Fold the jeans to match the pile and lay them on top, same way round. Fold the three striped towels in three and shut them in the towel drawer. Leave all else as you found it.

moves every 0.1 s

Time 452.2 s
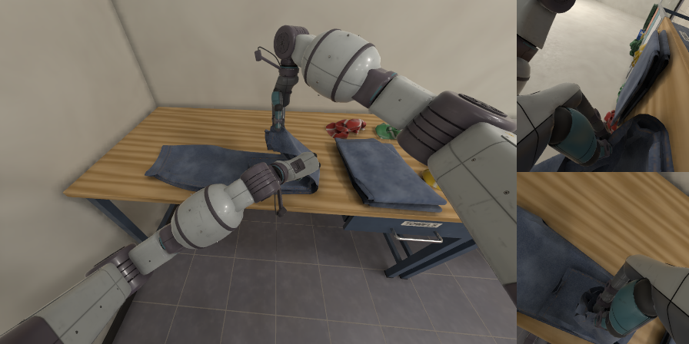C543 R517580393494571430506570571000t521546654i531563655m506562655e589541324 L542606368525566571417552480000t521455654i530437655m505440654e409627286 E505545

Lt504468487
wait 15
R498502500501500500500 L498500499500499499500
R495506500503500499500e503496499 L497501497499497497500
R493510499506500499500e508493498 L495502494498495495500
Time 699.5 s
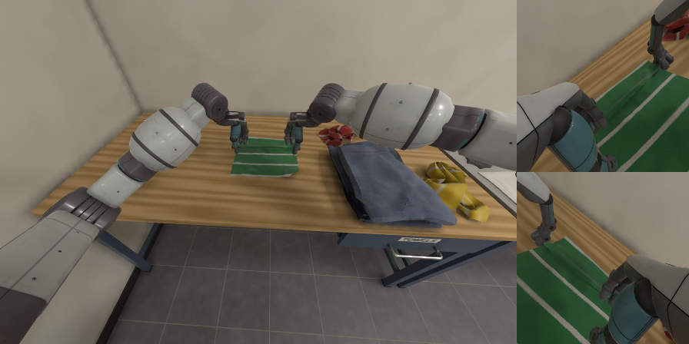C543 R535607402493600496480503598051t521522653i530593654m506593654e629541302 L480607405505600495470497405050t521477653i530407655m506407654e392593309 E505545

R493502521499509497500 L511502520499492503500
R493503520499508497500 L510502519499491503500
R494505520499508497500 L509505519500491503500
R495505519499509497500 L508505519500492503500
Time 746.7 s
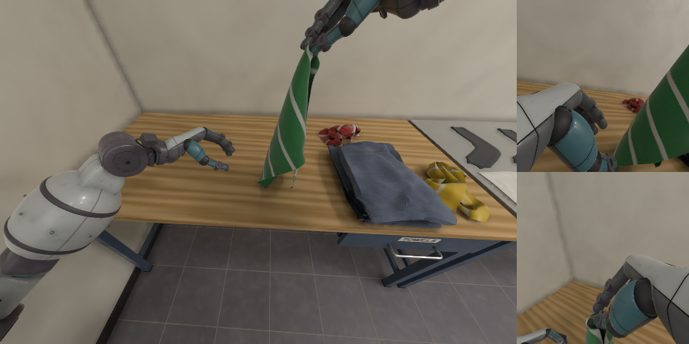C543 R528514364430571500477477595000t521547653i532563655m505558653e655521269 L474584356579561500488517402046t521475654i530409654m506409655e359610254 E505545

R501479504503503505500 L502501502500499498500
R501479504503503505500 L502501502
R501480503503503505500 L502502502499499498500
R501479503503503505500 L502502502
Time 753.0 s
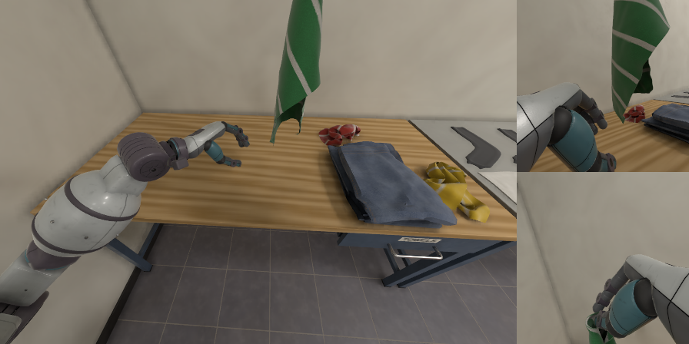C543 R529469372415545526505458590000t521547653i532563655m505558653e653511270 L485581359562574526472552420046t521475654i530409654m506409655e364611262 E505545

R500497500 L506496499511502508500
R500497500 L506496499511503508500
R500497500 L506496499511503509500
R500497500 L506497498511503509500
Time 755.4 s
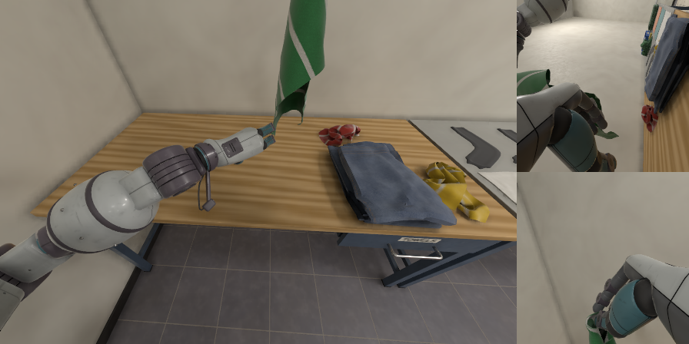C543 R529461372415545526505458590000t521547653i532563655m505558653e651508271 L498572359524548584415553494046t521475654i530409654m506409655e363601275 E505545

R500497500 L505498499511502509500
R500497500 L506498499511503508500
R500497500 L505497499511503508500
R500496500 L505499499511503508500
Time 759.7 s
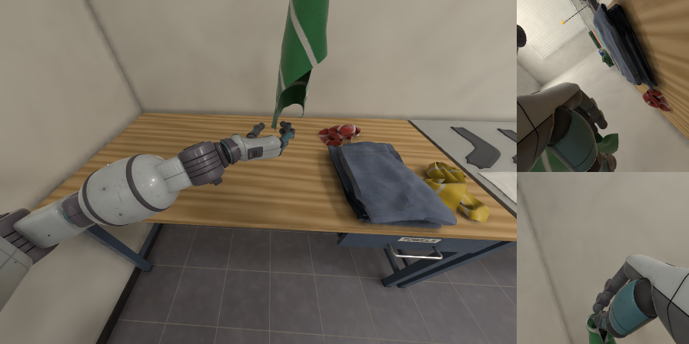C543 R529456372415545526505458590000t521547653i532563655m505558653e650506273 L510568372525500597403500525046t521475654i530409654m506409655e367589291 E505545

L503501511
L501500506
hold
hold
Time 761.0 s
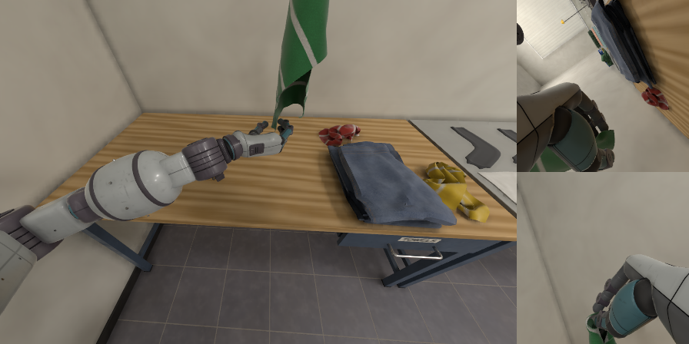C543 R529456372415545526505458590000t521547653i532563655m505558653e650506273 L511568376525500597403500525028t521466653i529418654m506419654e368589292 E505545

Lt500497500i500504500m500505500
Lt500497500i500504500
Lt500497500i500504500m500505500
Lt500496500i500505500m500505500
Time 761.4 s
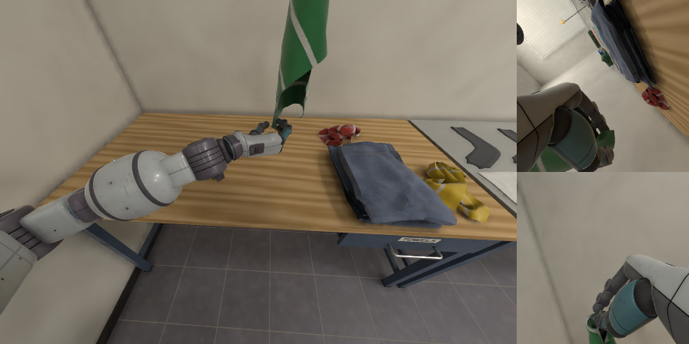C543 R529456372415545526505458590000t521547653i532563655m505558653e650506273 L511568376525500597403500525020t522463653i529422654m506424654e368589292 E505545

Lt500496500i500505500m500505500
Lt500496500i500505500m500505500
Lt500496500i500505500m500505500
Lt500496500i500505500m500505500
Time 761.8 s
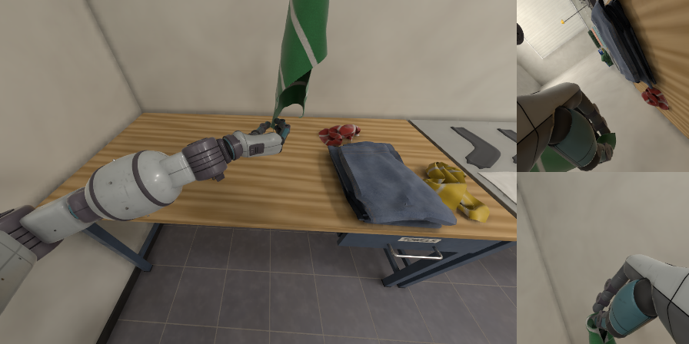C543 R529456372415545526505458590000t521547653i532563655m505558653e650506273 L511568376525500597403500525008t522458653i529429655m506431654e368589292 E505545

Lt500496500i500505500m500505500
Lt499496500i500505500m500505500
Lt499496500i500505500m500505500
Lt500496500i500506500m500505500
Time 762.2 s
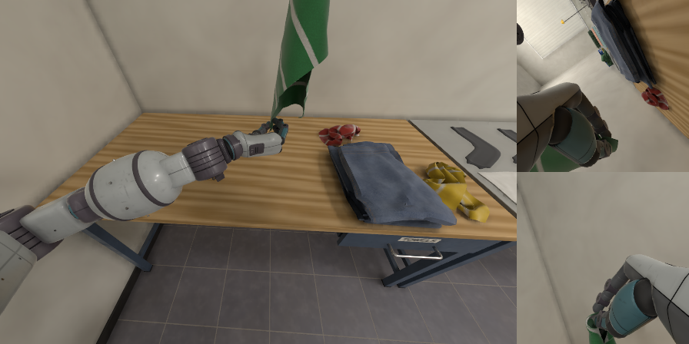C543 R529456372415545526505458590000t521547653i532563655m505558653e650506273 L511568376525500597403500525000t521454653i529434655m506437655e368589292 E505545

Lt500496500i500506499
Lt500495500
Lt500493500
Lt501488496i500509497m501504498
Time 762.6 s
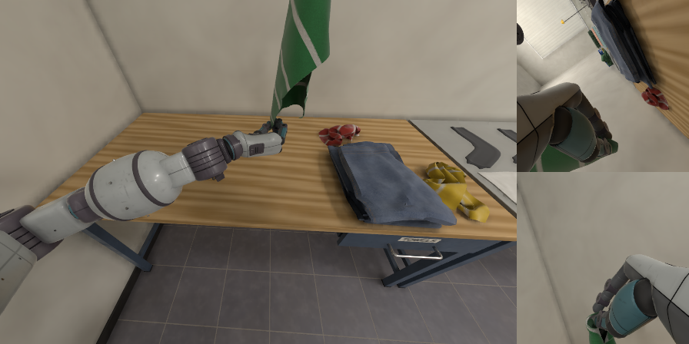C543 R529456372415545526505458590000t521547653i532563655m505558653e650506273 L511568376525500597403500525000t521453655i530436655m506439655e368589292 E505545

Lt503476491i499517493m501507496
Lt504468486i498523490m501511494
hold
hold
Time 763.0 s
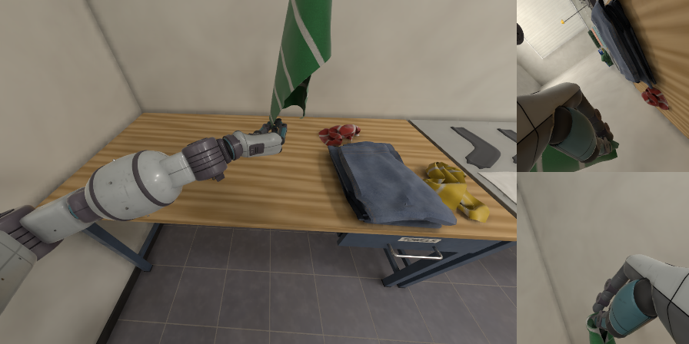C543 R529456372415545526505458590000t521547653i532563655m505558653e650506273 L511568376525500597403500525000t522452654i532439655m505441654e368589292 E505545

Lm501508495
Li496520491
hold
hold
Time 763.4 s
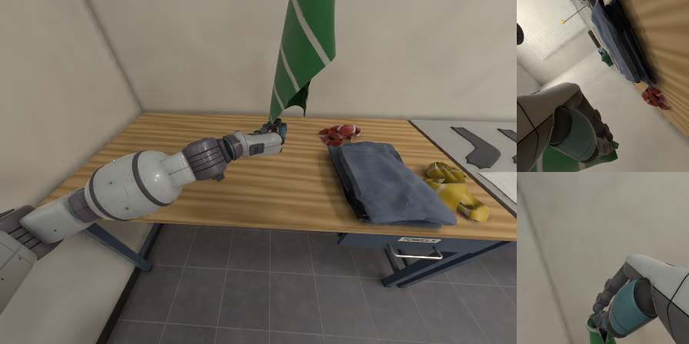C543 R529456372415545526505458590000t521547653i532563655m505558653e650506273 L511568376525500597403500525000t521452654i531439654m505442653e368589292 E505545

hold
hold
hold
hold
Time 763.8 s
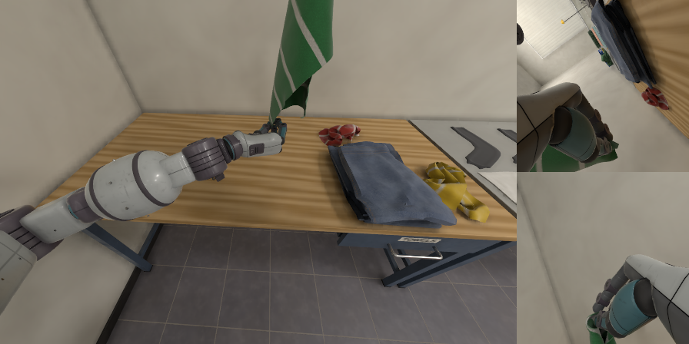C543 R529456372415545526505458590000t521547653i532563655m505558653e650506273 L511568375525500597403500525000t521452654i531439654m505442653e368589292 E505545

hold
hold
hold
hold
hold
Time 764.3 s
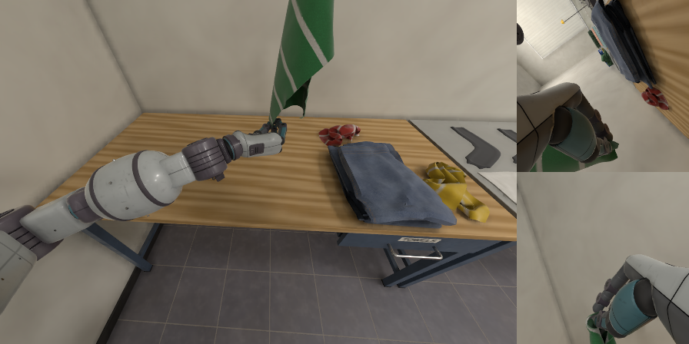C543 R529456372415545526505458590000t521547653i532563655m505558653e650506273 L511568376525500597403500525000t521452654i531439654m505442653e368589292 E505545

hold
hold
hold
R503505502499499499500 L494498503499501500500
R506512506 L488496506498502500500
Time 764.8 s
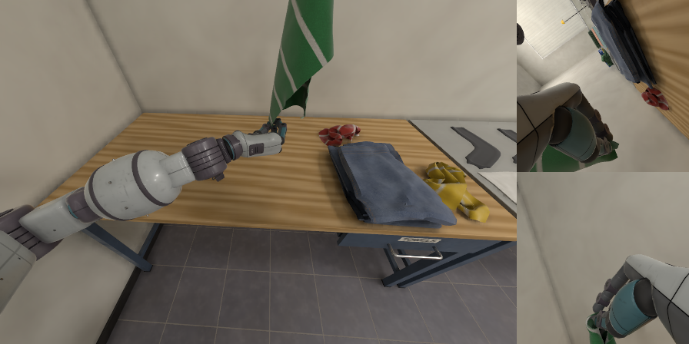C543 R529456372415545526505458590000t521547653i532563655m505558653e650506273 L511568376525500597403500525000t521452654i531439654m505442653e367588292 E505545

R510519510498498498500 L480494509496503501500
R513524512497497497500 L475493512495503502500
R515527512496496496500e503510499 L472492514494503502500
R514527512496496496500 L473492514494504502500
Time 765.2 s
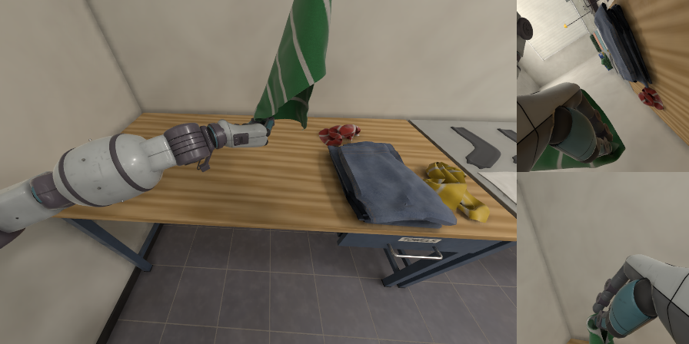C543 R534465376416549521500461592000t521547653i532563655m505558653e651511273 L502566380529506596404500529000t521452654i531439654m505442653e357572290 E505545

R513526512497497496500 L473492513494504501500
R511527512497497496500 L474492513494503501500
R509523510497497497500 L479495510495503501500
R506517507498497498500 L484495508496503501500
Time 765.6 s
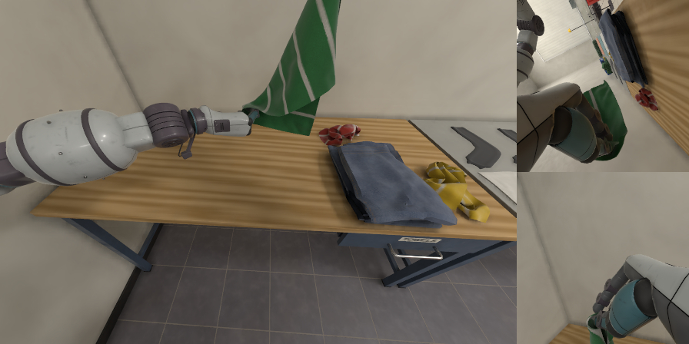C543 R539476380418555515494465594000t521547653i532563655m505558653e651516274 L491562385533514593406501533000t521452654i531439654m505442653e349552288 E505545

R505515505498498498500 L487497506496502501500
R505515505498499498500 L488496506496502501500
R504514505499499498500e501502499 L489497505496501501500
R504512505499498497500 L489496506497501501500
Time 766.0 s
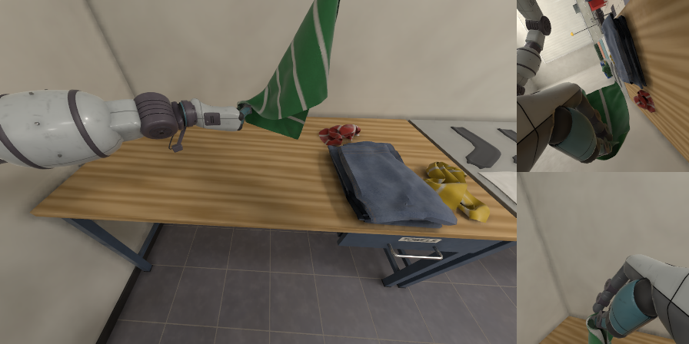C543 R541484383419558511490468594000t521547653i532563655m505558653e652518274 L485561388536519591407502536000t521452654i531439654m505442653e347535287 E505545

R503512505499498497500 L491498505497501501500
R503513505499499497500 L491498505496500500500
R503515505499499497500 L490498506495500500500
R504516506499498496500 L487496507494500500500
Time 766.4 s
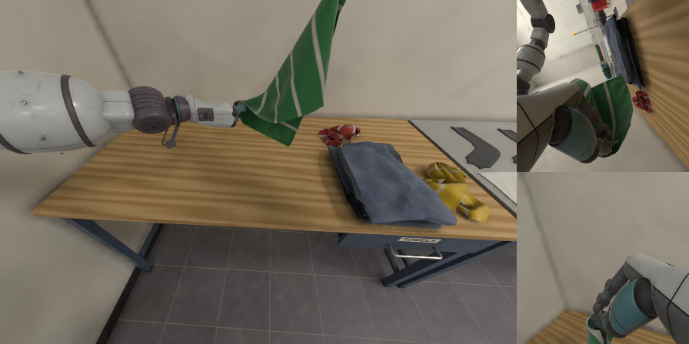C543 R543490385421561508486470594000t521547653i532563655m505558653e651520275 L481561390537524590407504537000t521452654i531439654m505442653e348519286 E505545

R504518506499498496500 L486495508494500500500
R505522507499498495500 L484496508493500500500e508461496
R506526509499497494500 L481496510492500500500e510462496
R506528510499497493500e498505504 L479495511491499499500e511463496
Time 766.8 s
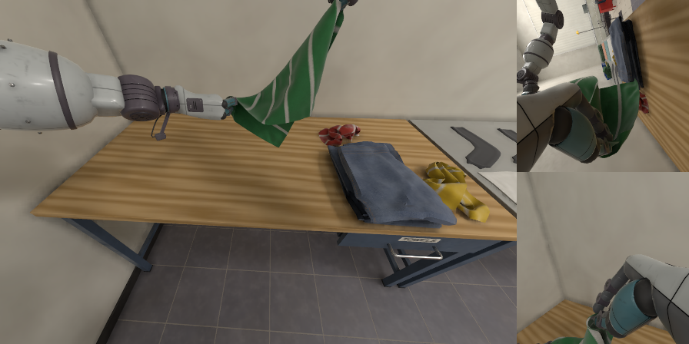C543 R544498387425566505482472594000t521547653i532563655m505558653e650522277 L475559393537530588407508537000t521452654i531439654m505442653e351501285 E505545

R506529510499497493500e497504504 L479494512490499499500e511466496
R505530509499496493500e497505505 L479494511490499500500e508477497
R505531509499496493500 L480494511491500500500e503489497
R504530509499497493500 L480495512491500499500e500497498
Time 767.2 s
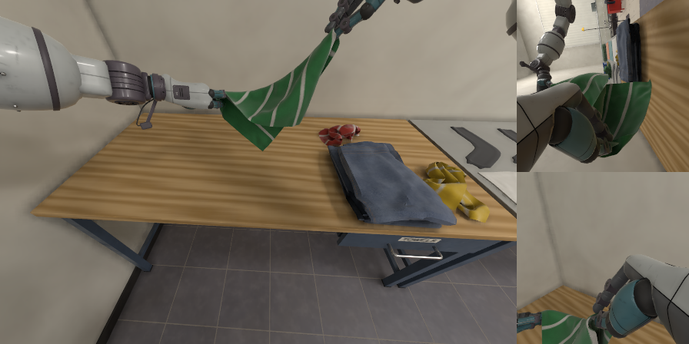C543 R547512391433574500473476593000t521547653i532563655m505558653e649525279 L464557397537543582407514535000t521452654i531439654m505442653e354492283 E505545

R504530509499497493500 L480496511490499499500e500499499
R504530509499497493500 L480495511490499499500e500498499
R504531509499497492500 L481495510491500500500e501498500
R504531508499497492500 L482496510491500500500e502498501
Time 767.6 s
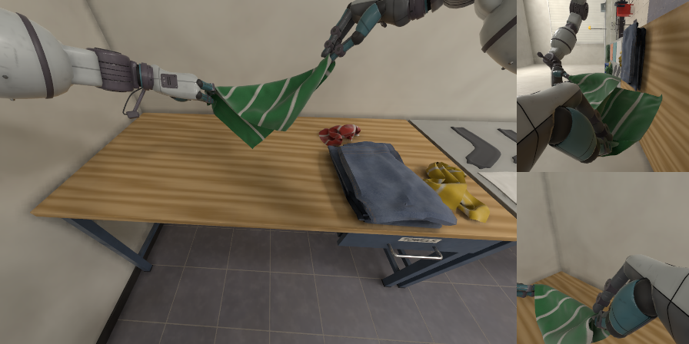C543 R550526395441581496467481592000t521547653i532563655m505558653e647527282 L456555402538553576407520532000t521452654i531439654m505442653e354491282 E505545

R502531508499497493500 L483496510491499499500e503497502
R501531508499497493500 L483496510491499499500e503498503
R501532508499497493500 L483495510491500499500e503500504
R501532507499497493500 L483496510491500499500e503502505
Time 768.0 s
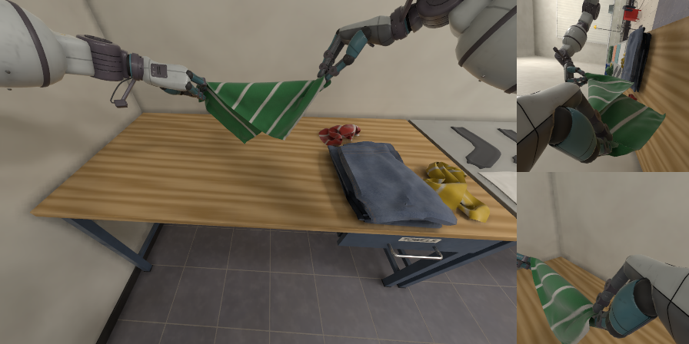C543 R551537398449585492461485591000t521547653i532563655m505558653e645530285 L449554405538561569408524529000t521452654i531439654m505442653e355491284 E505545

R500532507499496493500 L484497510491499499500e502503505
R500528506499497494500 L486498508492499499500e502504506
R500522505499498495500 L489498506494500499500e501504504
R500513502 L493499503496500500500e501503503
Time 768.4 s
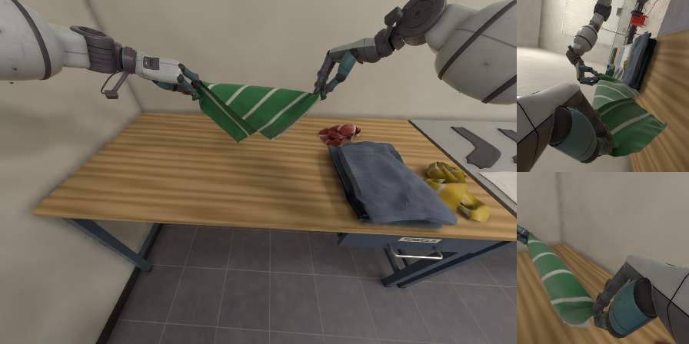C543 R551551400458590488456491589000t521547653i532563655m505559653e643532288 L443553408539569561408530526000t521452654i531439654m505442653e356492286 E505545

R500504501500500498500 Le500501501
R501501500500500499500
hold
hold
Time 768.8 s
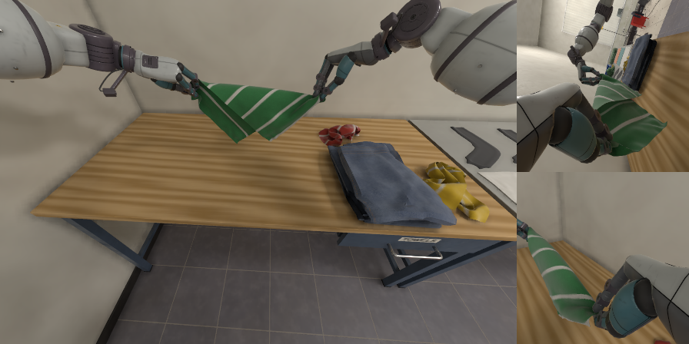C543 R551553401459590488455491589000t521547653i532563655m505559653e642532289 L442553408539570560408530525000t521452654i531439654m505442653e356493286 E505545

R500499500
hold
hold
hold
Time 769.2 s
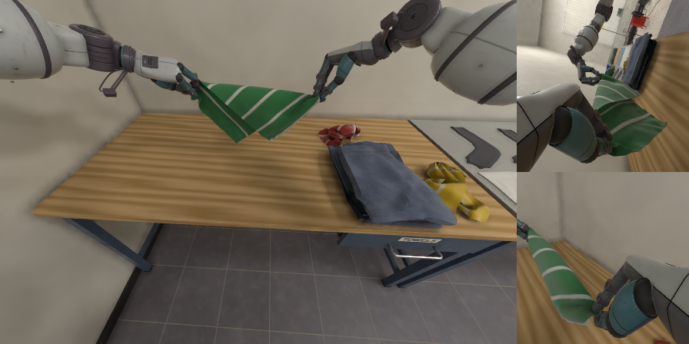C543 R551553401459590488455491589000t521547653i532563655m505559653e642532289 L442553408539570560408530525000t521452654i531439654m505442653e356493286 E505545

hold
hold
hold
hold
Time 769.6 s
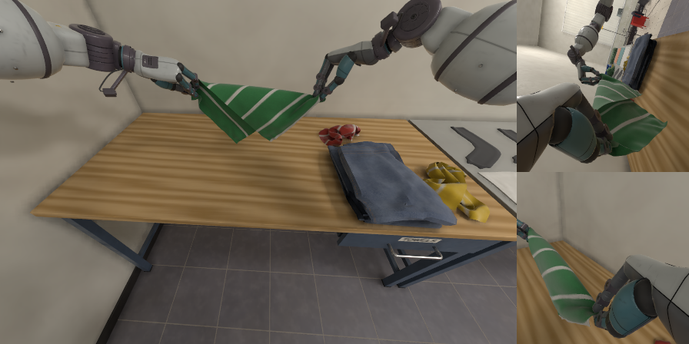C543 R551553401459590488455491589000t521547653i532563655m505559653e642532289 L442553408539570560408530525000t521452654i531439654m505442653e356493286 E505545

hold
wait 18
B499500500
B491502501
B478505502
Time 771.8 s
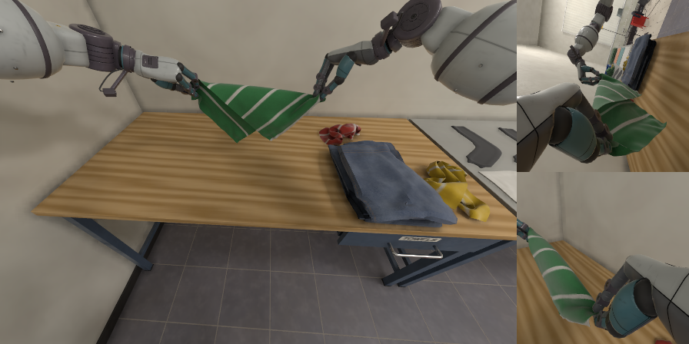C544 R551553401459590488455492589000t521547653i532563655m505559653e642532288 L442554408539571559408530525000t521452654i531439654m505442653e356492286 E505545

B463508503
L497495494 B451511504
B444513505
B444513505
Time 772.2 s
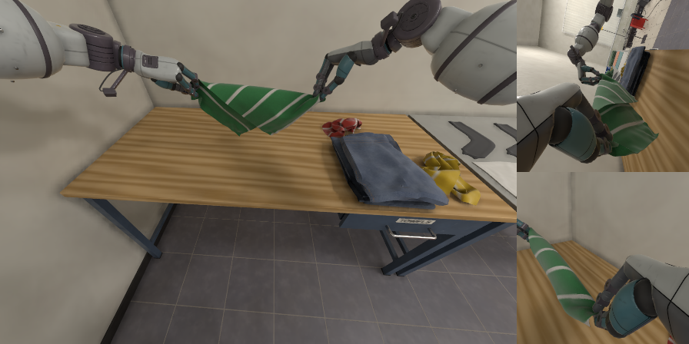C543 R551552401459590488455491589000t521547653i532563655m505559653e643532292 L442553409539570560408530525000t521452654i531439654m505442653e358493290 E505545

B449511505
B459509504
B474506502
B489502501
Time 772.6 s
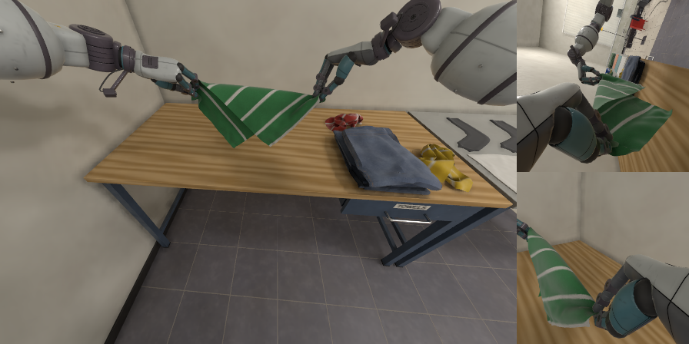C543 R551552401459591489455491589000t521547653i532563655m505559653e643532290 L442552409539570560408530525000t521452654i531439654m505442653e357493287 E505545

hold
hold
hold
hold
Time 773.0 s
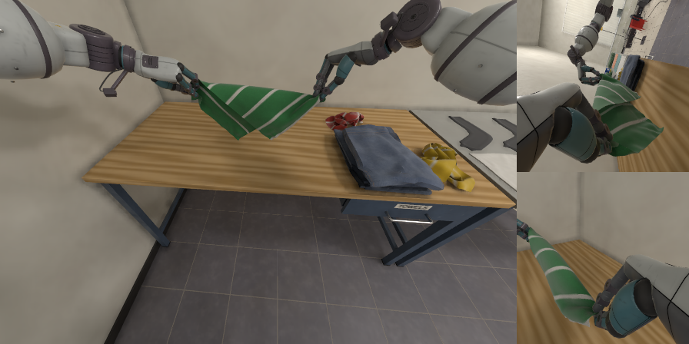C543 R551553401459590488455492589000t521547653i532563655m505559653e642532288 L442553408539570560408530525000t521452654i531439654m505442653e356492285 E505545

hold
hold
hold
hold
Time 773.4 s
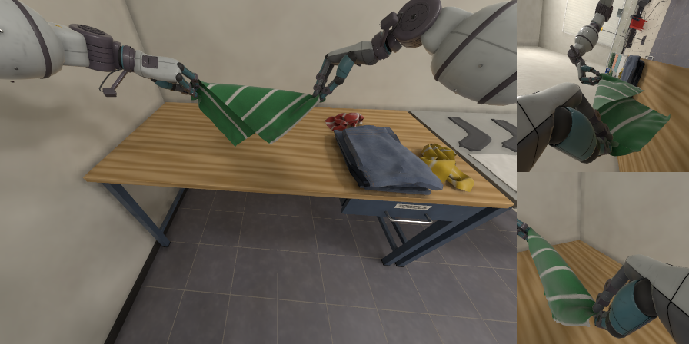C543 R551553401459590488455491589000t521547653i532563655m505559653e642532289 L442553409539570560408530525000t521452654i531439654m505442653e356493286 E505545

hold
hold
hold
hold
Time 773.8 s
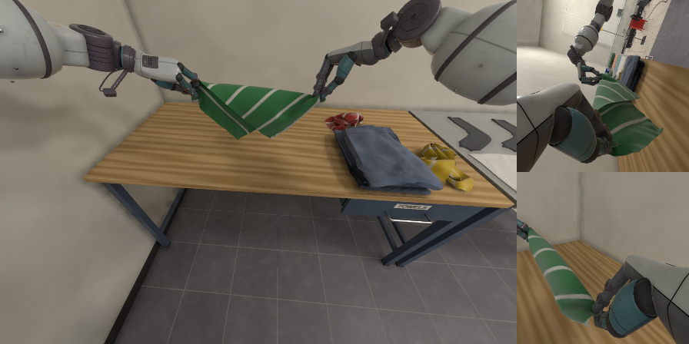C543 R551553401459590488455491589000t521547653i532563655m505559653e642532289 L442553409539570560408530525000t521452654i531439654m505442653e356493286 E505545

hold
hold
R500500500 L500500500
hold
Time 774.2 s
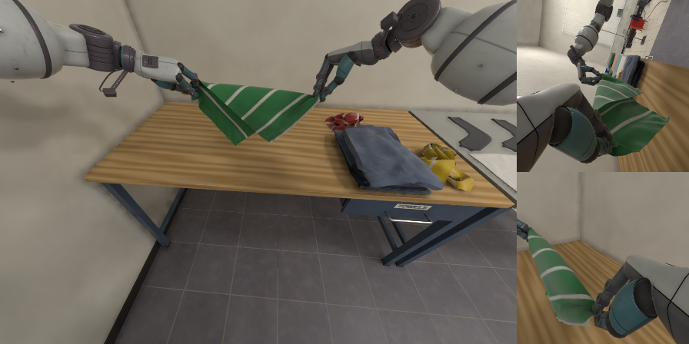C543 R551553401459590488455491589000t521547653i532563655m505559653e642532289 L442553409539570560408530525000t521452654i531439654m505442653e356493286 E505545

hold
hold
hold
hold
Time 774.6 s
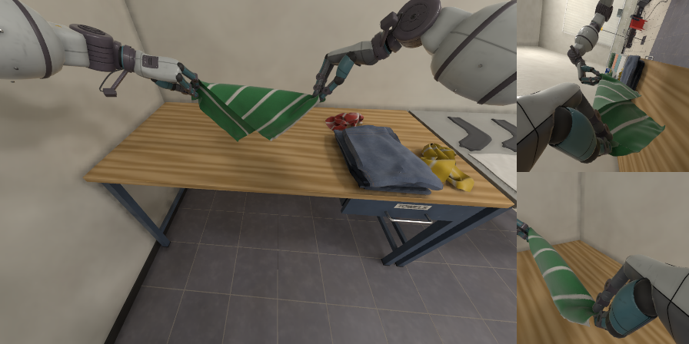C543 R551553401459590488455491589000t521547653i532563655m505559653e642532289 L442553409539570560408530525000t521452654i531439654m505442653e356493286 E505545

hold
hold
hold
hold
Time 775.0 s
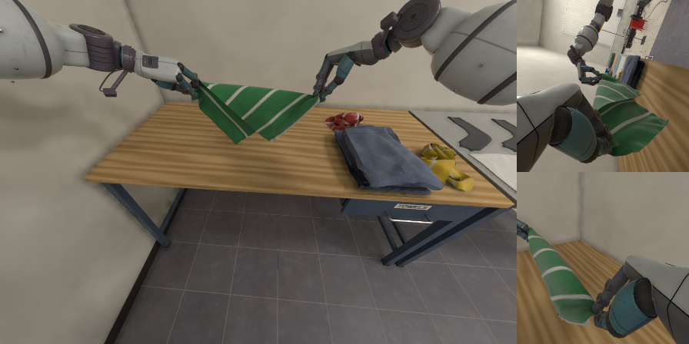C543 R551553401459590488455491589000t521547653i532563655m505559653e642532289 L442553409539570560408530525000t521452654i531439654m505442653e356493286 E505545

hold
hold
hold
hold
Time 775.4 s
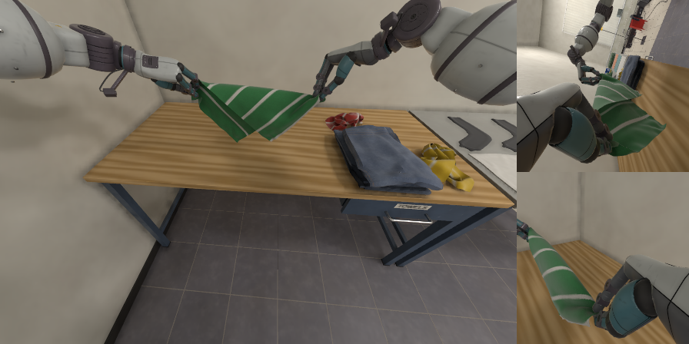C543 R551553401459590488455491589000t521547653i532563655m505559653e642532289 L442553409539570560408530525000t521452654i531439654m505442653e356493286 E505545

hold
hold
hold
hold
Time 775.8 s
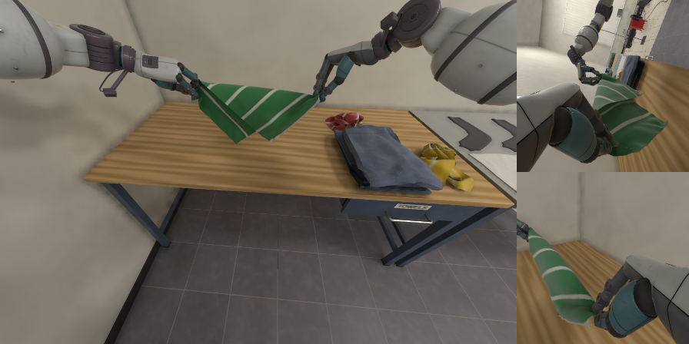C543 R551553401459590488455491589000t521547653i532563655m505559653e642532289 L442553409539570560408530525000t521452654i531439654m505442653e356493286 E505545

hold
hold
hold
hold
